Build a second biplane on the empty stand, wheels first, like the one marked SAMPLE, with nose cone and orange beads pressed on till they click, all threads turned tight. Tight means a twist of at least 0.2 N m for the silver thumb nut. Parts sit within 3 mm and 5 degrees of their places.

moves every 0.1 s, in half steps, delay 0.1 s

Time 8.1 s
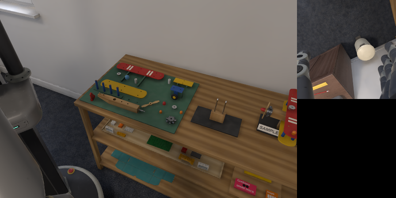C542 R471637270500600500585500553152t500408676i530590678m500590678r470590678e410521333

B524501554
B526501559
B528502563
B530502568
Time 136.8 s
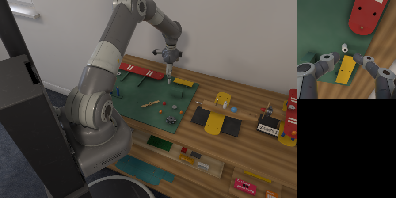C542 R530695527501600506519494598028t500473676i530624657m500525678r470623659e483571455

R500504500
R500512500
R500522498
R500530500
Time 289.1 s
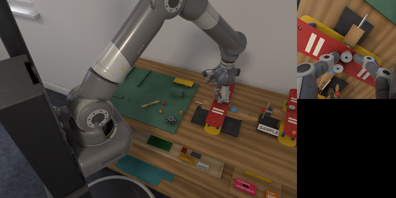C542 R582675450500600500487500599029t500473676i530615665m500525678r470624658e510549413

R500500500500476500500t500505500
R500500500500496500500t500502499i500504496m500497498
R500500500500514500500t500505498i500499500m500491496r500498502
R500500500500548500500t500509496i500495504m500485494r500494505
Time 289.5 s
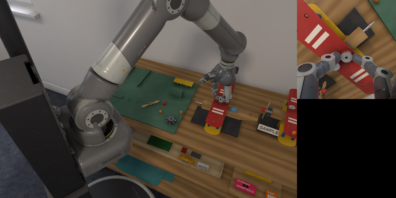C542 R582675450500600500471500596023t500475676i530623659m500522678r470624657e511549411

R500500500500582500500t500510496i500493506m500484494r500491508
R500498500500596500500i500493505m500484494r500491507
R500498500500596500500t500510497i500495504r500492506
R500498500500596500500i500495503r500492506e480504531
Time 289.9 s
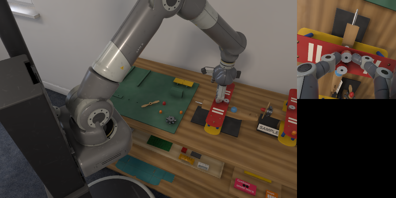C542 R582675450500600500532500595021t500477675i530613667m500521678r470616665e509549415

R500498500500596500500i500494504r500492505
R500498500500596500500r500492505
R500498500500590500500i500495503r500495503
R500498500500554500500r500494503
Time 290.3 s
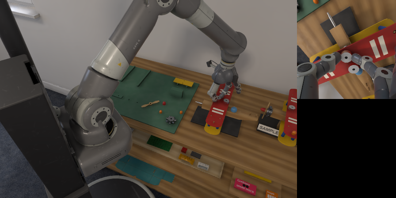C542 R582675450500600500588500548021t500476676i530607671m500521678r470606671e505550422

hold
R500498500500502498500i500497501r500495503
Ri500497501m500485495r500495502
hold
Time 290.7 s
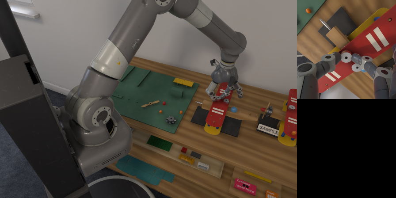C542 R582675450500600500594500533021t500476676i530602673m500521678r470601674e504551424

Rt500508497i500498501m500489496r500498501
Rt500503499i500501500m500496499r500502499
R500498500500502500500t500499500m500501500r500504499
R500498500500500500500t500498500m500502500
R500500500500488500500t500497500m500503500
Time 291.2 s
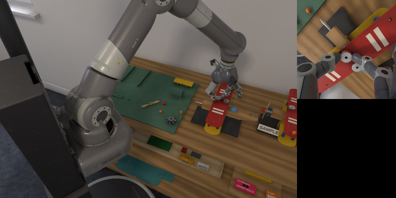C542 R582675450500600500595500533023t500476676i530602673m500521678r470600674e504551424

R500500500500454502500
R500500500500420502500r500499500
R500500500500406500500i500509494r500509494
R498500500500404500500i500513491m500501500r500516489e511494475
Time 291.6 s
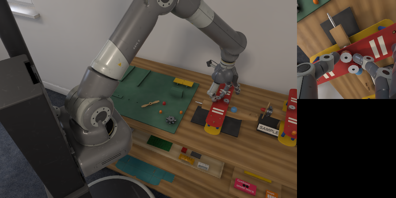C542 R582675450500600500578500563028t500473676i530602673m500524678r470601674e506550421

R498500500500406500500i500514490r500519487
R500500500500406500500i500515489m500501500r500514490
R502500498500404500500i500511492r500509493
R500500498500410500500t500504500i500508493m500496500r500506495
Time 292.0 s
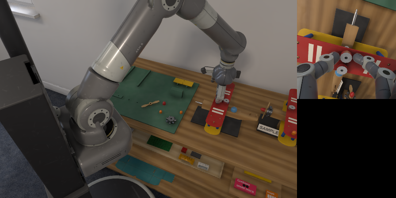C542 R582675450500600500515500599029t500473676i530617663m500525678r470619662e509549415

R500500500500444500500t500505500i500503497m500495500
R500500500500478500500m500495500r500502498
R500500500500498500500t500501500m500499500
R500500500500514500500t500503498i500502498m500493497r500499500
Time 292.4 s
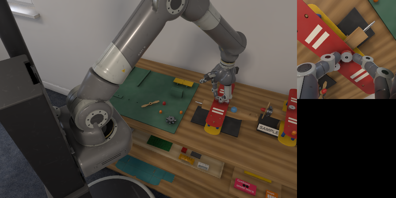C542 R582675450500600500469500595024t500476676i530621660m500523679r470624658e511549410

R500500500500548500500t500507497i500498501m500487495r500497503
R500500500500580500500t500510496i500494505m500483493r500493505
R500500500500594500500i500493505m500484494r500492506e482502531
R500498500500598500500i500494504r500492506
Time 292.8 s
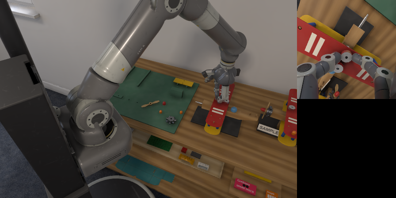C542 R582675450500600500504500600022t500476675i530616664m500521678r470619662e510549413

R498498500500598500500i500496503r500492505
R498498500500596500500i500499501r500492505
R500498500500596500500r500492505
R500498500500590500500t500507498i500501500m500489496
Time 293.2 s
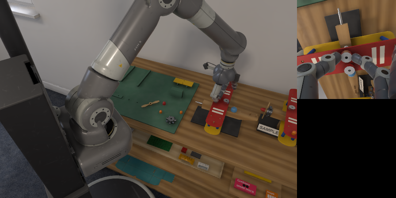C542 R582675450500600500565500576021t500477675i530607671m500521677r470609669e506550420

R500498500500556500500t500502499i500499501m500496499r500501500
R500498500500520500500t500499500m500501500r500504497
R500498500500500500500t500498500m500502500
R500500500500486498500t500498500m500502500r500503498
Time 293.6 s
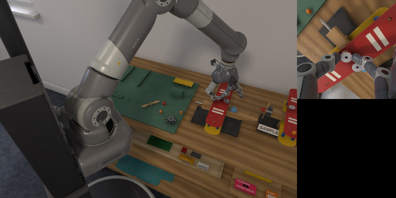C542 R582675450500600500595501532023t500475675i530607671m500522678r470606671e504551424

R500500500502452498500e504496490
R500500500500420500500
R500500500500406500500i500504497m500501500r500503498
R500500500500404500500t500499500i500510492m500502500r500509493
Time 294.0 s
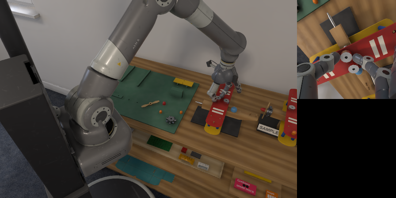C542 R582675450500600500578500562027t500474675i530607671m500523678r470610669e505550421

R500500498500404500500i500511492r500510492
R500500500500406500500i500510493
R500500500500406500500i500508494r500506495
R500498500500410500500t500503500i500507494m500496500r500506495
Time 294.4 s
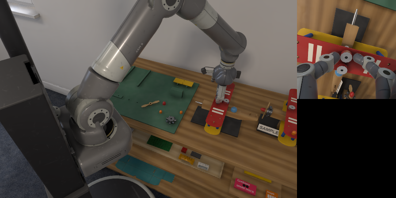C542 R582675450500600500515500599029t500473675i530618663m500525678r470618662e509549414

R500498500500442500500t500504500r500505496
R500500500500478500500m500496500
R500502500500498500500t500504500m500499500
R500502500500514500500t500501500m500496499r500499501
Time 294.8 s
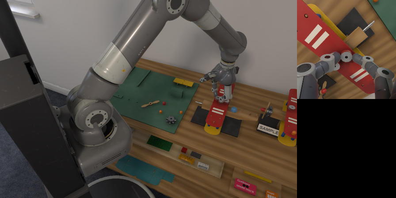C542 R582675450500600500469500595024t500475676i530624657m500523678r470624657e512549410

R500500500500548500500t500505498i500497503m500490496r500494505
R498500500500582500500t500509497i500492506m500484494r500493506
R498502500500594502500i500491508m500484494r500492506
R500500500500596502500t500510497i500492506r500492506e482506533
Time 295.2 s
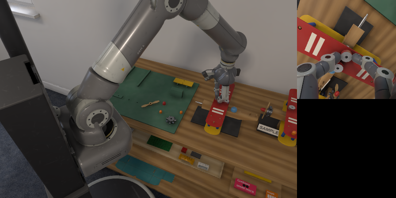C542 R582675450500600500504500600022t500476675i530622660m500521677r470620660e510549413

R500500500500598500500i500492506r500492506
R498500500500596500500i500492506r500492505
R498500500500596500500i500492505r500492505
R500500500500590500500t500507498i500495503m500488497r500495503
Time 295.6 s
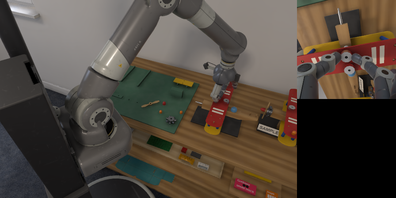C542 R582675450500600500571500570021t500477675i530612667m500521677r470611667e506550420

R500500502500556500500t500502499i500501499m500496499r500502499
R500500502500520500500t500499500i500506496m500501500r500505497
R500500502500500500500t500498500m500502500r500505497
R500500502500486500500t500498500
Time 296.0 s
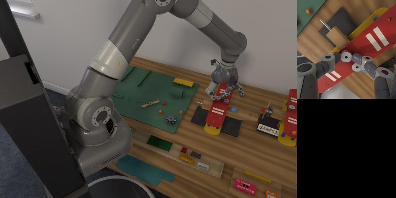C542 R582675450500600500595500532022t500476676i530608670m500522678r470608669e504551424

R500500500500452500500
R500500498500420498500
R500500498500406500500t500499500i500502498m500501500r500503498
R500500500500404500500i500507495r500507495
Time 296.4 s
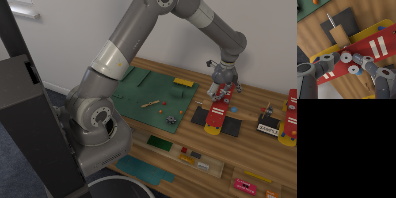C542 R582675450500600500578500562026t500474676i530613667m500523678r470612667e506550421

R502500500500406500500t500499500i500508494m500502500r500508494
R500498498500406500500i500507495r500507494e513496477
R500498500500404500500i500504497r500505496
R500500502500410500500t500504500i500505495m500496500r500505495
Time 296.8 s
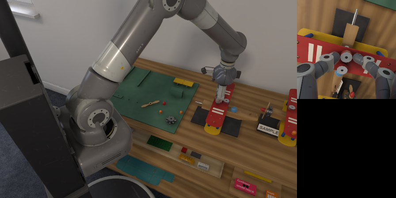C542 R582675450500600500515500599029t500473676i530620661m500525678r470619662e509549414

R500500500500444500500t500505500
R500500498500478500500
R500500500500498500500t500501500m500499500
R500502500500514500500t500503499i500503497m500493498r500499501
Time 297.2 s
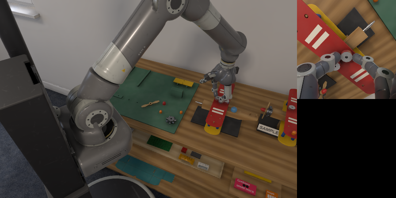C542 R582675450500600500470500596025t500475676i530620661m500523678r470623658e511549411

R498502500500548500500t500507497i500499500m500487495r500497503
R498500500500580500500t500510496i500496503m500483494r500494505
R500500500500594500500i500494505r500492506
R500500500500598500500t500510497i500495504r500492506
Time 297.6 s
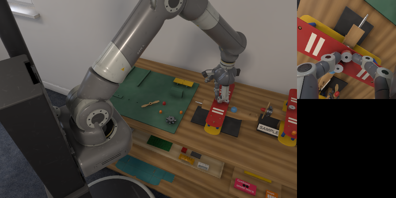C542 R582675450500600500504500600022t500476675i530615665m500521678r470622659e510549413

R500500500500598500500i500497502r500492506
R500500500500596500500i500497502r500492505e480506533
R500500500500596500500r500492505
R500500502500588500500i500497502r500492505
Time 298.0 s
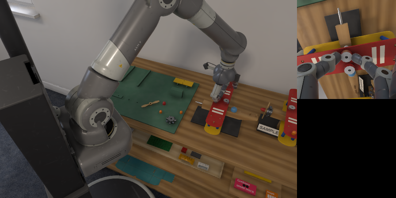C542 R582675450500600500572500570022t500476675i530610669m500521677r470612666e506550420

R500500502500554500500
Rr500494504
Rr500493504
Rr500493504
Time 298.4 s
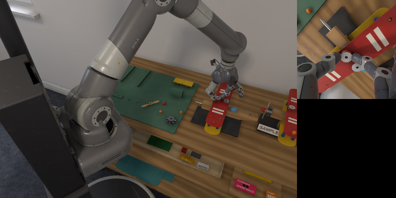C542 R582675450500600500594500533022t500476676i530607671m500521677r470604671e504551424

Rt500508497m500489496r500496502
R500500500500502500500t500503499m500496499r500501499
Rt500499500m500501500r500505497
R500500502500498500500t500498500m500502500
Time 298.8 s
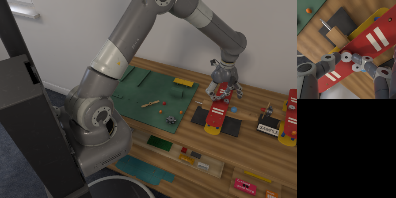C542 R582675450500600500595500532022t500476676i530607671m500521678r470598674e504551424

R500500502502486500500t500497500m500502500
R500500500502454500500t500498500
R500500498500420500500
R500500498500406500500i500502498m500501500r500503499
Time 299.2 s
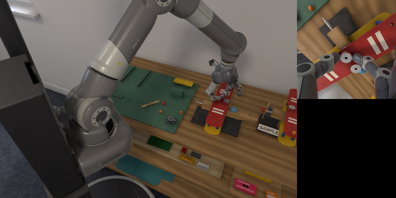C542 R582675450500600500588500548027t500473676i530607671m500524678r470603672e505551422

R500500500500404500500i500510493m500501500r500510494
R500498500500406500500i500511492r500516490
R500498500500406500500i500512491m500501500r500515489e511496477
R500500500500404500500i500507494r500511491
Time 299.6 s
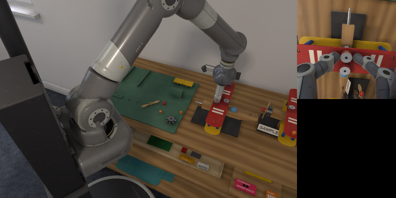C542 R582675450500600500541500591028t500473676i530612668m500524678r470609669e509549415

R500500500500410500500t500504500i500508493m500496500r500507494
R500500498500444500500t500505500r500505496
R500500500500478500500
R500500500500498500500t500501500m500499500
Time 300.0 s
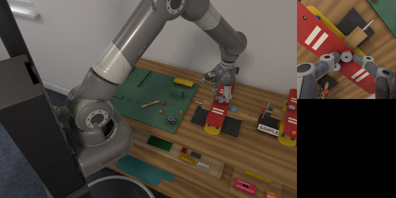C542 R582675450500600500472500596025t500475676i530620661m500523678r470624657e511549411

R500500500500514500500t500503499i500502498m500493498r500498502
R500500500500548500500t500507497i500498502m500487495r500493506
R500502500500580500500t500510496i500494505m500483494r500493506
R498500500500594500500i500492506m500485494r500492506
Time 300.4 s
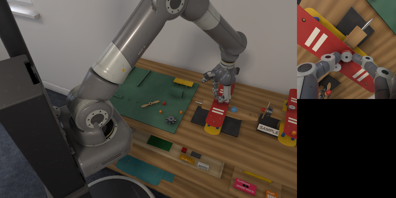C542 R582675450500600500479500598023t500476676i530621660m500522678r470624657e511549412

R500500500500598500500t500510497i500491507m500485495r500492506
R500500500500598500500i500493505r500492506
R500500500500596500500i500493505r500492505e480506533
R500500500500596500500i500496502r500492505
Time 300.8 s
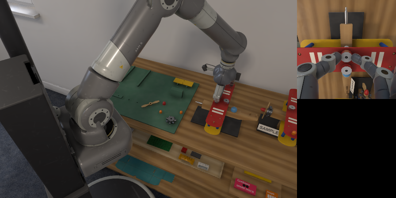C542 R582675450500600500549500587020t500477675i530613667m500520677r470615665e508550418

R500500500500590500500t500507498i500498501m500489497r500495503
R500500500500556500500t500503499i500502499m500496499r500502499
R500500500500520500500t500499500i500504498m500501500r500505497
R500500500500500498500t500498500m500502500
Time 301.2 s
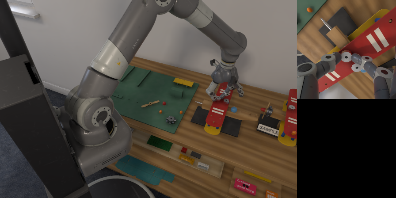C542 R582675450500600500593500535020t500477675i530607670m500520678r470607670e504551424

R500500500500486498500t500497500m500503500
R500500500500452500500
R500502500500420500500
R500500500500406500500
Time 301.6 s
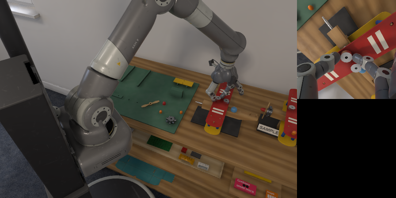C542 R582675450500600500588500548026t500474676i530610669m500523678r470611667e505550422

R500498500500404500500
R500498500500404500500i500506496m500501500r500506496
R500500500500404500500t500499500i500510493r500509493
R500500500500406500500i500508494m500501500r500510492e513498479
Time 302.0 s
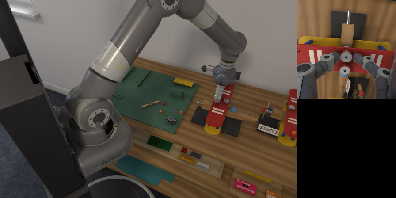C542 R582675450500600500533500595027t500473676i530610669m500524678r470613667e509549415

R500500500500412500500t500504500i500511491m500496500r500509493
R500500500500442500500
R500500498500478500500m500495500
R500500500500498500500t500499500m500499500
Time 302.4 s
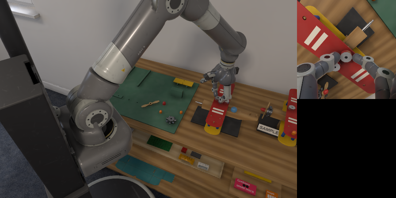C542 R582675450500600500471500596024t500475676i530621660m500522678r470624658e511549411

R500500500500514500500t500503499i500501499m500494498r500498502
R500500500500548500500t500507498i500497503m500488496r500494505
R500500500500580500500t500511496i500492506m500484494r500493506
R500500500500594500500i500490508r500492506
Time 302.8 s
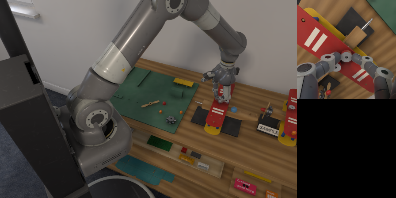C542 R582675450500600500486500599021t500476676i530622659m500521678r470623658e511549412

R500500500500598500500t500510497m500485495r500492506
R500500500500598500500i500492506r500492506
R500500500500596500500i500492505r500492505
R500500500500596500500i500493504r500492505
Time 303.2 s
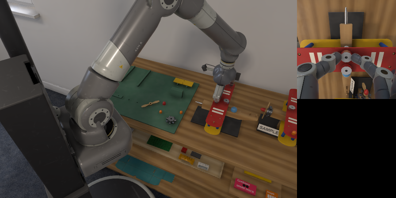C542 R582675450500600500557500582020t500477675i530613667m500520678r470614666e507549418

R500500500500590500500t500508498i500497502m500488496r500495503e482508533
R500500500500556500500t500503499i500503498m500496499r500502499
R500500500500520500500t500499500i500505497m500501500r500505497
R500500500500500500500t500498500m500502500r500505497
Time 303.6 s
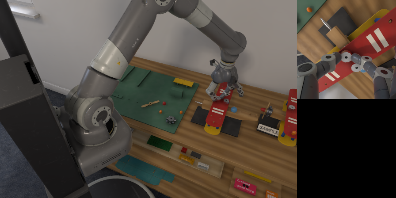C542 R582675450500600500594500533020t500477676i530607670m500520678r470607670e504551424

R500500500500486500500t500497500m500503500
R500500500500452500500t500497500
R500500500500420500500
R500500498500406500500t500499500i500504497m500502500r500504497
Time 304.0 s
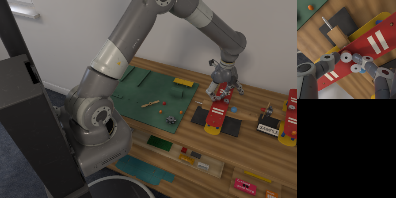C542 R582675450500600500588500548026t500474676i530611668m500523678r470612667e505550423

R500500500500404500500i500509494r500508494
R500500500500406500500i500510492r500510492
R500500500500406500500t500499500i500509493m500501500r500508493
R500500500500404500500i500505496r500506495
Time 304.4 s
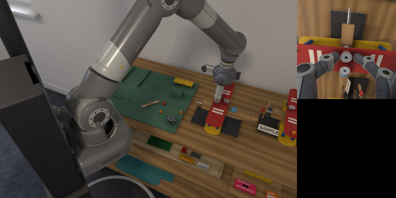C542 R582675450500600500533500594028t500473676i530619662m500525678r470618662e509549416

R500500500500410500500t500504500i500506495m500496500e513500479
R500500500500444500500t500505500m500495500
R500500500500478500500m500495500
R500500498500498500500t500501500m500499500
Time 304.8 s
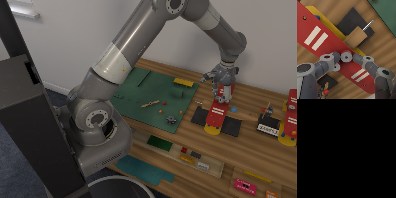C542 R582675450500600500474500597027t500474676i530623658m500524678r470625657e511549411

R500500500500514502500t500503499i500499500m500494498r500499501
R500500500500548502500t500507497i500496504m500487495r500495504
R500500500500580500500t500510496i500492507m500484493r500492507
R500500500500594500500i500492507m500485494r500492507
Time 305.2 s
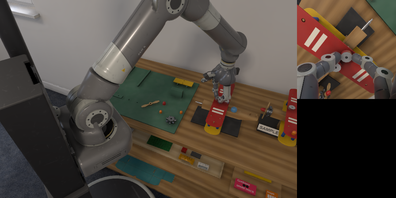C542 R582675450500600500486500599021t500476676i530621661m500521678r470623658e511549412

R500498500500598500500t500510497i500491506m500484495r500492506
R500498500500598500500i500493505r500492506
R498498500500596500500i500495503r500492505
R500498500500596500500m500485494r500492505e478506535
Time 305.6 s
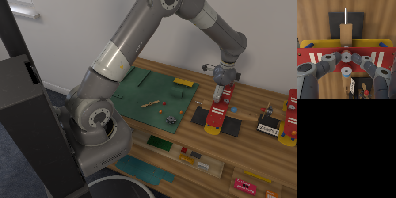C542 R582675450500600500558500582020t500477675i530608670m500520678r470613666e508550418

R500500500500588500500
R498500500500554500500r500493504
R500498500500518500500i500505497r500493504
hold
